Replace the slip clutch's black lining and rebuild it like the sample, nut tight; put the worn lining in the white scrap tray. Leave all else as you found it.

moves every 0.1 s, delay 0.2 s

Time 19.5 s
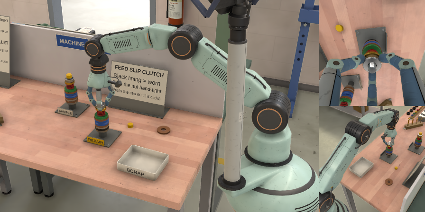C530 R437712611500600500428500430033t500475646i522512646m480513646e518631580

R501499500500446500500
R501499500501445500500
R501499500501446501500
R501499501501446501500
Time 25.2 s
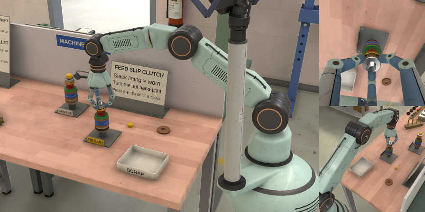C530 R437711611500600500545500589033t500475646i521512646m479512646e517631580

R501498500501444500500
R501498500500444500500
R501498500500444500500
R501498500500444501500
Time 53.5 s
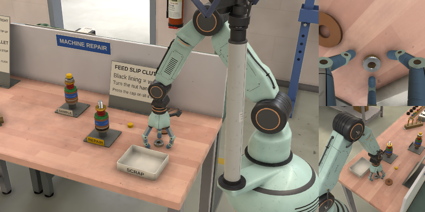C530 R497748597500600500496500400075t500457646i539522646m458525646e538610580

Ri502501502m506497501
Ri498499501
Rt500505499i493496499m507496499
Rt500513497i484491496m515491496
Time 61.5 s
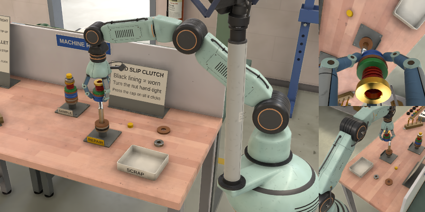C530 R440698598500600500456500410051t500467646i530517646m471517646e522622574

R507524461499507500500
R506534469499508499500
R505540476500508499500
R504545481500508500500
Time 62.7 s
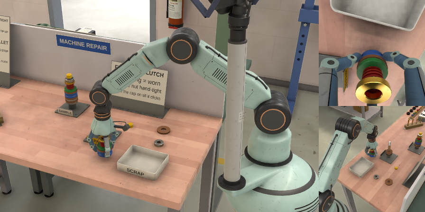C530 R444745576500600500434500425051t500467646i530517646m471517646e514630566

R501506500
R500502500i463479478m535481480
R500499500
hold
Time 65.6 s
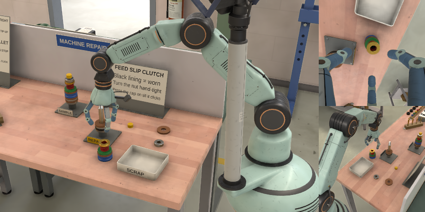C530 R443708582493599488443487419069t500450647i534519641m467519640e527616569

R497479532493493504500t500512492i490495493m510495494
R497485534494493504500t500512489i491495498m509495498
R497490536494493504500t500513490i489494500m511494500
R497494539494494504500t500510493i490494500m510494500
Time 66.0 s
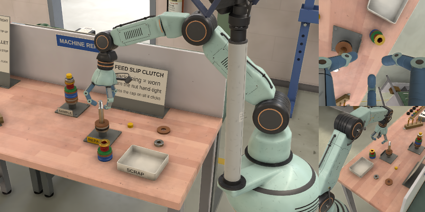C530 R442700593490597479452476416045t500463639i524514633m477513633e528617577

R497498540494495503500t500508497i495497500m504497500
R497503538494495503500t500505499i496498500m504498500
R497508533495494503500t500505500i498499500
R497512523496495503500t500504500
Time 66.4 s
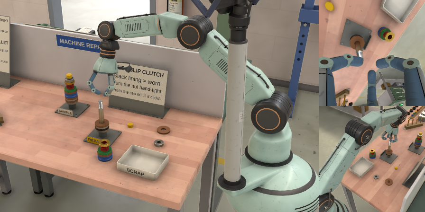C530 R441699610487594469461466415025t500474633i515509633m485508633e525627588

R498512511497497502500t500507500
R500507504t500506500
Rt500506500
R500500500t500501499i498499498m502499498
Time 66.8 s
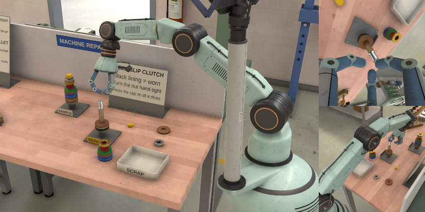C530 R440703616486592463466461414018t500481633i514508633m487508633e522635594

Rt500501500i500500499m500500499
Rt500501500
Rt500502500i501500501m499500501
hold
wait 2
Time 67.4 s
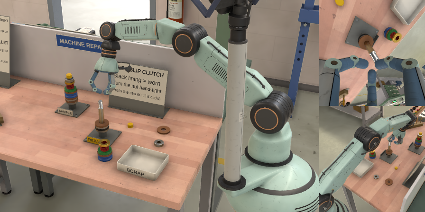C530 R440703617486592464466461414015t500484632i514508633m487507633e522635594

hold
Ri495497501m504498501
Ri510506505m490506505
Ri510506505m490506505
Ri510506505m490506505
Ri510506504m490506504
Ri509506503m490506503
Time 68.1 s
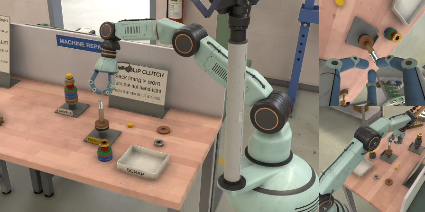C530 R440703617486592464466461414025t500484632i520511637m480512637e522635594

Ri509505503m491505503
Ri507504503m493504503
hold
Ri504502502m496502502
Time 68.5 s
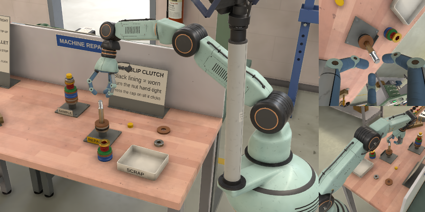C530 R440703617486592464466461414042t500485632i531518642m469518642e522635594

Ri503502502m497502502
Ri503502502m497502502
R500502500i503502502m497502502
R500509500i503502502m497502502
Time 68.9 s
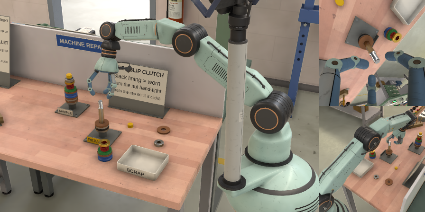C530 R440703617486592464466461414048t500485632i535520644m465520644e522635594

R500518500i503502502m497502502
R499528500i502501501m498501501
R499535499
R499538499
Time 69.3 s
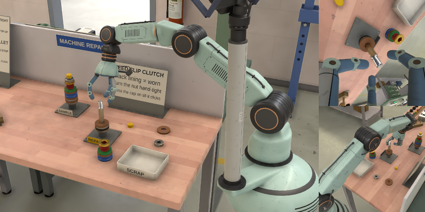C530 R440713616486592464466461414054t500485632i539523647m461523647e522636594

R499538499
R500534500
R500529500
R499523499
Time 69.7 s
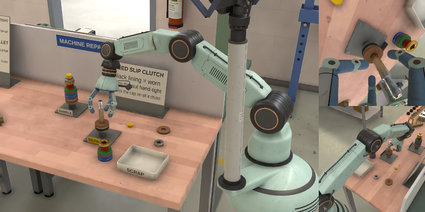C530 R440728616486592464466461414054t500485632i539522647m461523647e519642596

R499516499
R499508497
R499504496
R498501497
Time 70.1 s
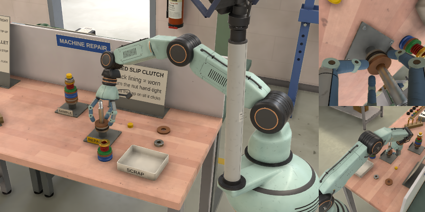C530 R440734615486592464466461414054t500485632i539522647m461523647e518645596

R499500499
hold
hold
Ri493496501m507496501
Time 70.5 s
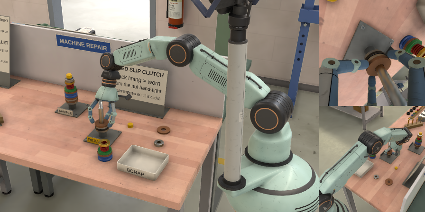C530 R439735615486592464466461414054t500484632i539522647m461523647e518645596

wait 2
Ri493496500m507496500
R500501500i492496500m508496500
hold
Rm509496500
hold
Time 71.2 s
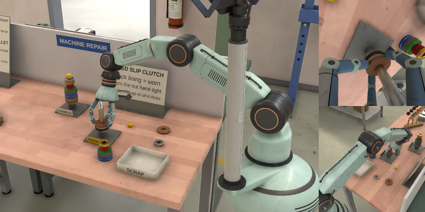C530 R439734615486592464466461414047t500484633i535520649m466519649e518645596

hold
R500498500
R500493500
R500485500
R500476500
R501470500
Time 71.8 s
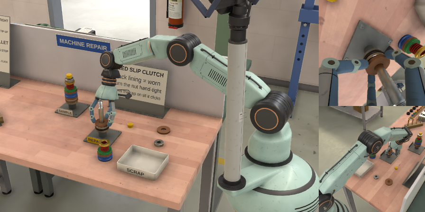C530 R439731615486592464466461414047t500484633i535519649m466518649e518643595

R501468500
R501467500
R501468500500500500500
R500475500
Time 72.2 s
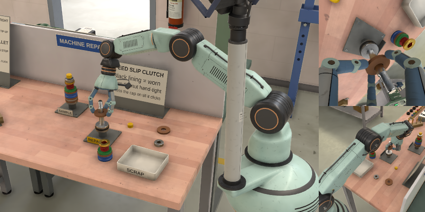C530 R439716615486592464466461414047t500484633i535519649m466518649e520638594

R500483500
R500492500
R500497500
hold
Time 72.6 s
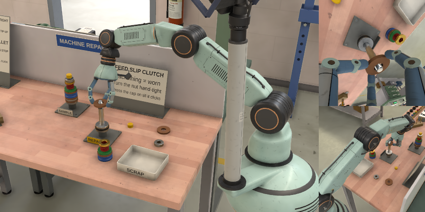C530 R439710615486592464466461414047t500484633i535519649m466518649e522635593

hold
R500493500
R500485500
R503479500
R507478499
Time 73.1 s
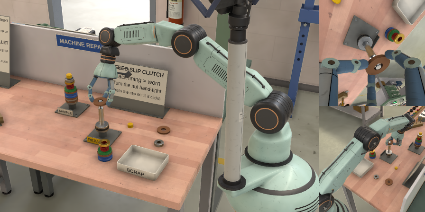C530 R439706615486592464466461414047t500484633i535519649m466518649e522634593

R519482499
R532490499
R542499499501500500500
R545508498
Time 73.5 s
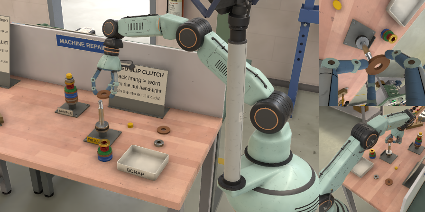C530 R447699614486592464466461414047t500484633i535519649m466518649e529624591

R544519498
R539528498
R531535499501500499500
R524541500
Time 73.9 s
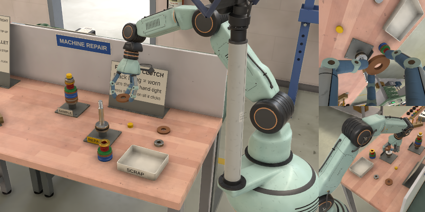C530 R468708613485592465466462414047t500484633i535519649m466518649e540613589

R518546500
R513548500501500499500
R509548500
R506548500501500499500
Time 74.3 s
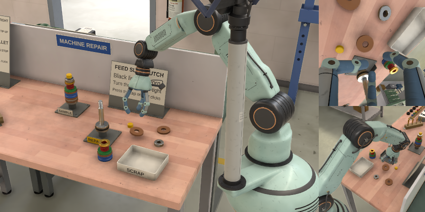C530 R475726613486593466466463414037t500484632i529517648m474516648e540615592

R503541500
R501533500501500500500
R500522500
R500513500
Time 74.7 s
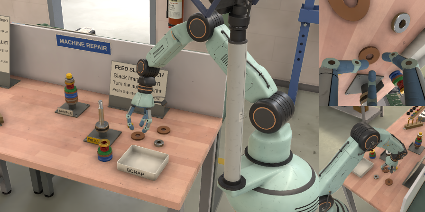C530 R477744613487593466466464413036t500484632i528516648m475515648e534623597

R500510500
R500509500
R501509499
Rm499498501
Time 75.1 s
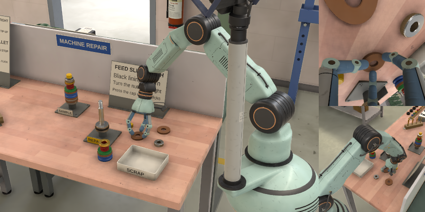C530 R476748614485593467466464413036t500484632i528517648m476518647e533625598

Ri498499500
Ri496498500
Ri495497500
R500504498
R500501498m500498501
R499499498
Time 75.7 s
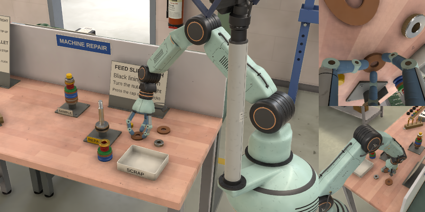C530 R477748614485593467466463413036t500484632i526517648m475519646e533625598

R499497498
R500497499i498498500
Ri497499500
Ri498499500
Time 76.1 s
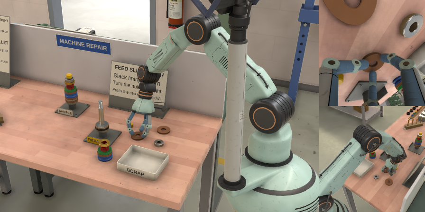C530 R476747613486593467466464413033t500484632i523514648m475517647e533625597

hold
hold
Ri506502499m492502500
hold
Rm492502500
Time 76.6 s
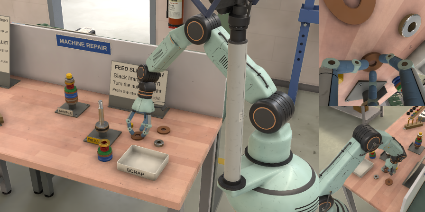C530 R477746613487593467466464413032t500484632i522514648m474517647e533625597

Ri507504500m492504500
Ri507504500m493504499
Ri508504500
Ri508504499
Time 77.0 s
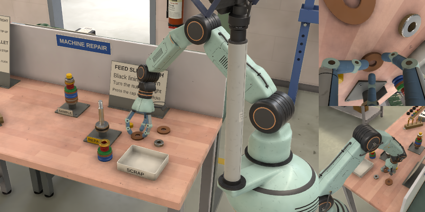C530 R477746613487593467466464413047t500484632i531518647m463521647e533625597

Ri507504500
hold
Ri503502500
hold
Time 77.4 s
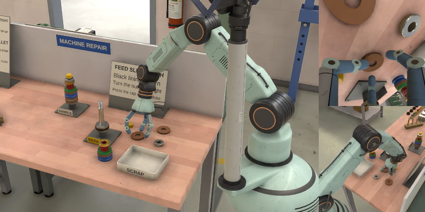C530 R477746613487593467466464413054t500485632i539522647m461522646e533625597

hold
R501496502
R501490504
R501478503
R500466501
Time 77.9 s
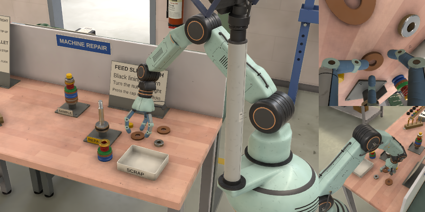C530 R477744614487593467466464413054t500485632i539522647m461523646e534624597

R498457500
R495452499499500500500
R490450499
R486451500499500500500
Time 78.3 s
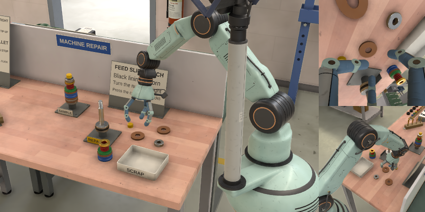C530 R476727614486593467466464413054t500485632i539522647m461523646e540615592

R480455501
R472459501498500500500
R464467501
R457475501
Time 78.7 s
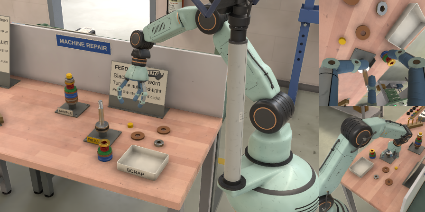C530 R465704615486593465465463414054t500485632i539522647m461523646e540613589

R452486501499499501500
R452496501
R460506501499500501500
R471515501
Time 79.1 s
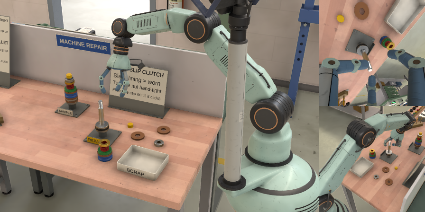C530 R445699615487593465466462414054t500485632i539522647m461523646e528625591

R485525501
R495533501
R500537500
R500538500
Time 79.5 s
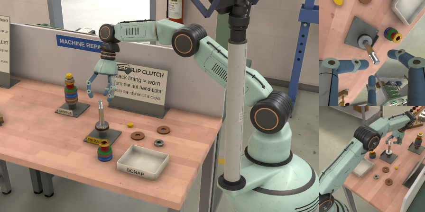C530 R439709615486592464466461414054t500485632i539522647m461523646e522636593

R499538501
R500538501
R500533500
R500529500
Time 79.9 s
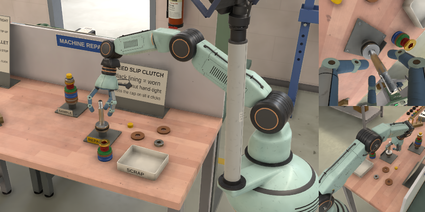C530 R440728616486592464466461414054t500485632i539522647m461523646e519641595

R499521500
R499515499
R499509497
R499504495
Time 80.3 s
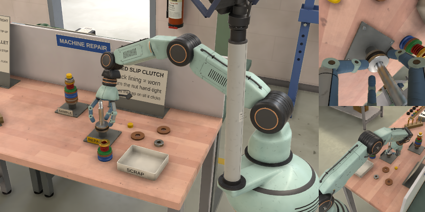C530 R439736615486592464466461414054t500485632i539522647m461523646e518645596

hold
R499500499
hold
hold
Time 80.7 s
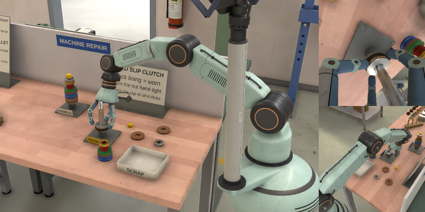C530 R439737614486592464466461414054t500484632i539522647m461523646e517645595

Ri492495500m508495500
Ri493496501m506496501
Ri493496501m506496501
Ri493496501m507496501
R500501500i492496500m507496500
Ri491496500m508496500
